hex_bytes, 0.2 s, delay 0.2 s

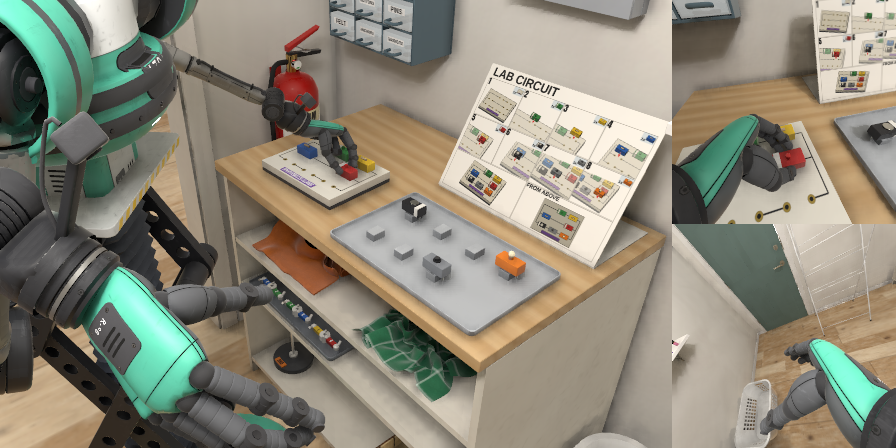R -50 342 337, 76 51 41, 34 23 -91, 96, tips 15 -12 123, 21 106 124, 4 106 125, -13 107 122, -28 104 102. L 5 711 1310, 38 85 -37, -72 2 -70, 23, tips 14 -27 125, 25 -64 126, 5 -66 126, -10 -43 56, -22 -41 51. Base. Camera 766, -1 56 83, 100 2 0

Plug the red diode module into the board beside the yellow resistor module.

80080080080080080000080080080080080080080080080080080080080080080096D82C78C7FC78282BA1280B8597FD7FE7A38078007AE80680381181C7FB80D819800800800
